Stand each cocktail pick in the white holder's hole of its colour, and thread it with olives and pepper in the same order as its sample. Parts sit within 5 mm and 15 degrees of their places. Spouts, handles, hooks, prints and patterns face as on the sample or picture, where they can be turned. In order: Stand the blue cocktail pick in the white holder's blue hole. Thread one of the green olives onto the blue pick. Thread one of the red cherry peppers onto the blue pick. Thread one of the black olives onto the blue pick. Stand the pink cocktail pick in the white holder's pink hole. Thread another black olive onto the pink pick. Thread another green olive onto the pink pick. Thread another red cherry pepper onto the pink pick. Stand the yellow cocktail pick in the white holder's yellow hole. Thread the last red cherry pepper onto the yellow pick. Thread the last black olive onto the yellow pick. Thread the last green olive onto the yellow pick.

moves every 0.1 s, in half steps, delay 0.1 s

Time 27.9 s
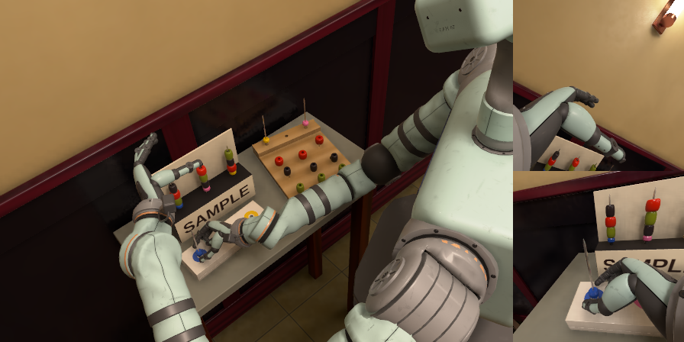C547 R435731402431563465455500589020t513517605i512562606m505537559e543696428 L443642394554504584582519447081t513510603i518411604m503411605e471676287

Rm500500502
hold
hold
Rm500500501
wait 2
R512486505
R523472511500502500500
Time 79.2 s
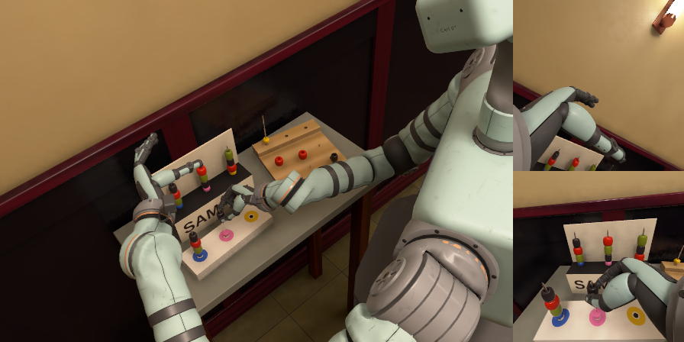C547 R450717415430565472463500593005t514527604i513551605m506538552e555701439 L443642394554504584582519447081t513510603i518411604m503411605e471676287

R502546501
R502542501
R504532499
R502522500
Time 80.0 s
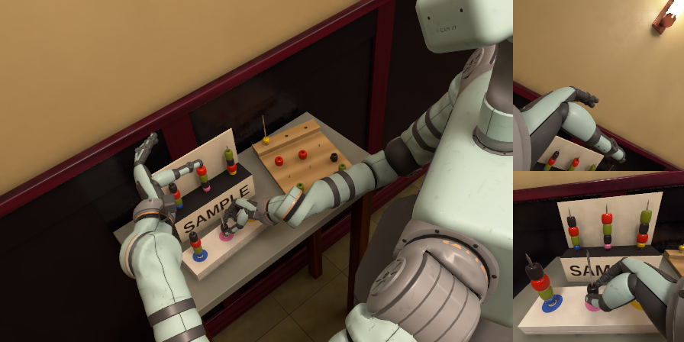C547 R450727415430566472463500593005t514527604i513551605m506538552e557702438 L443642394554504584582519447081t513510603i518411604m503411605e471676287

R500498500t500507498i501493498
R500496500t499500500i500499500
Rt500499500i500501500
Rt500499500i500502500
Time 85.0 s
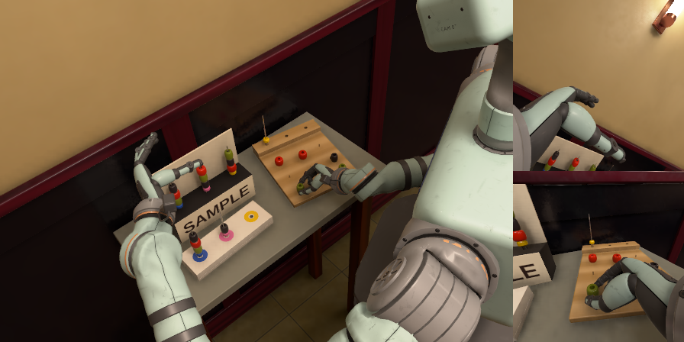C547 R497735449425566498497500600006t513525604i513552606m505537560e604706439 L443642394554504584582519447081t513510603i518411604m503411605e471676287

R495460495e491500506
R482440486500496500500m500500497
R465430473500492500500
R448432463500488500500
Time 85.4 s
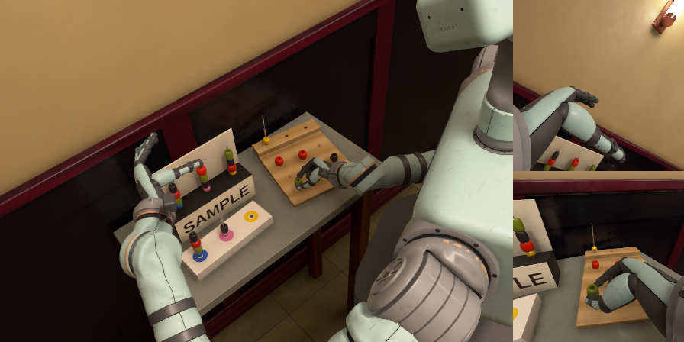C547 R494725447425567496494500600006t513525604i514551605m505537558e599707439 L443642394554504584582519447081t513510603i518411604m503411605e471676287

R435438454500484502500m500500498e427510497
R431444451500482502500e422504500
R430450449500480500500e419500497
R428452447498480500500m500500498e419494495
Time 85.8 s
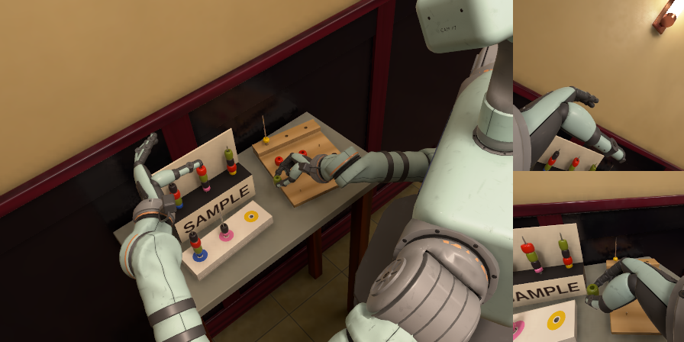C547 R479712437426566487482500598006t513525604i514551605m505537555e582708437 L442642394554504584582519447081t513510603i518411604m503411605e471676287

R427458445498480500500e413484506
R427460445500480502500e412476517
R428466447500484502500m500501498e417476505
R429476451500486500500e423476489
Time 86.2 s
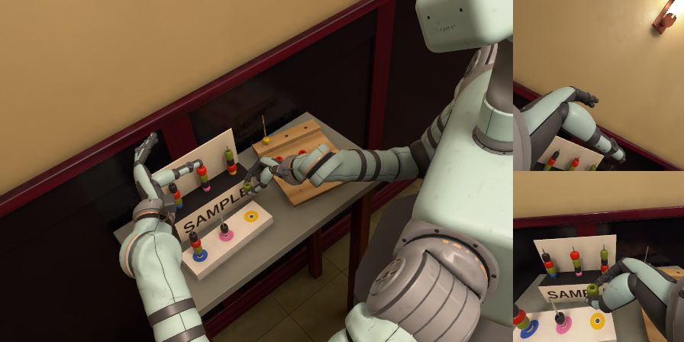C547 R462704424429566477468499595006t513525604i514551605m505537554e563704438 L443642394554504584582519447081t513510603i518411604m503411605e471676287

R440484457498490500500e439478486
R462492470
R480496484
R495498495
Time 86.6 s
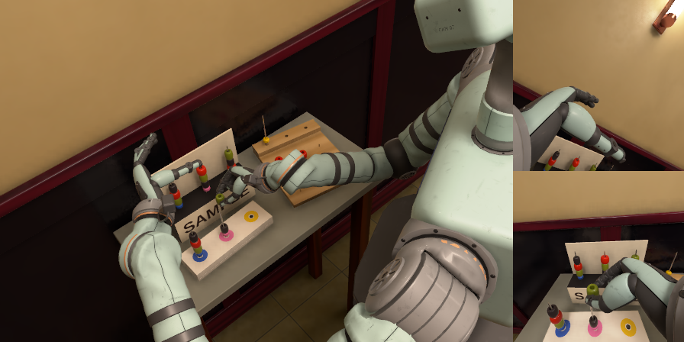C547 R451701416430566472463500593007t513525604i514551605m505538552e553700435 L442642394554504584582519447081t513510603i518411604m503411605e471676287

R502498500500498500500
hold
hold
R503504503
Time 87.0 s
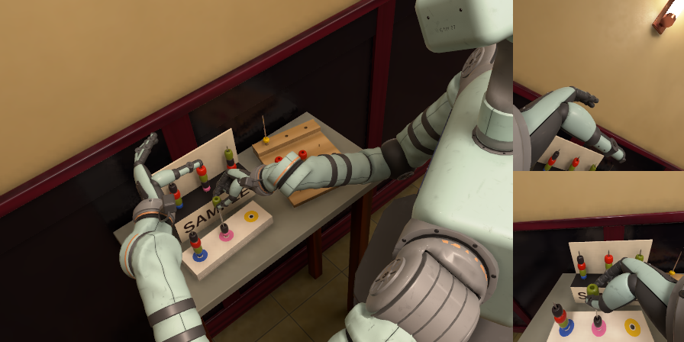C547 R450702415431566472462500593007t513525604i514551605m505538552e553700435 L443642394554504584582519447081t513510603i518411604m503411605e471676287

R503512505
R503516503
R502520501t503515496
R502526501
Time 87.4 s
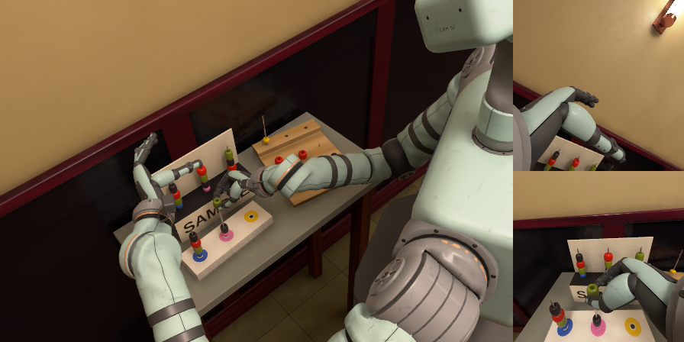C547 R450705416431566472462500593007t513525604i514551605m505538552e554701436 L442642394554504584582519447081t513510603i518411604m503411605e471676287

R504532501e506502509
R504538501e507502511
R502542501e508502506
R502544501e507502502
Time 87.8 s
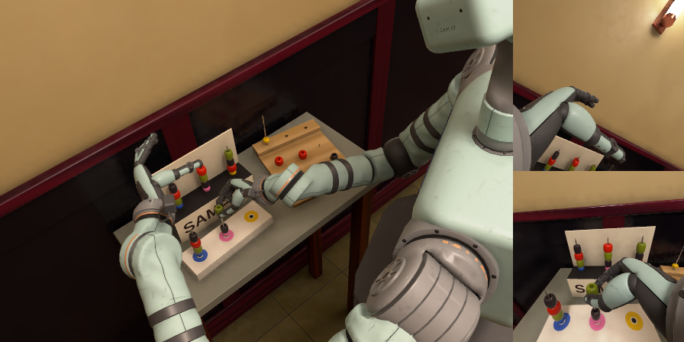C547 R450713416431566472462500593007t515525604i514551605m505538552e555701437 L443642394554504584582519447081t513510603i518411604m503411605e471676287

R502542501e505502503
R502532501e502500501
R502520501
hold
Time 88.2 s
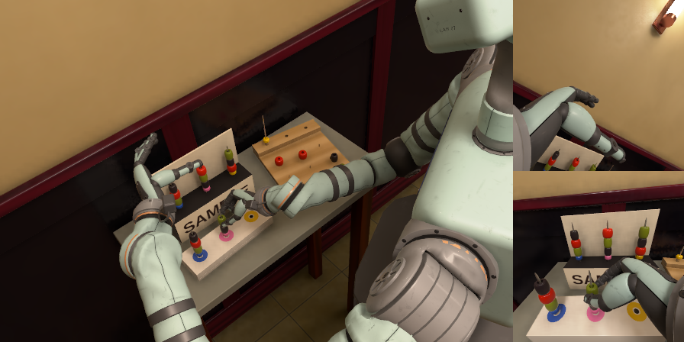C547 R450721416431566472462500593007t516525604i514551605m505538552e557701437 L443642394554504584582519447081t513510603i518411604m503411605e471676287

Rt499515495
hold
hold
Rt500508498i501492498
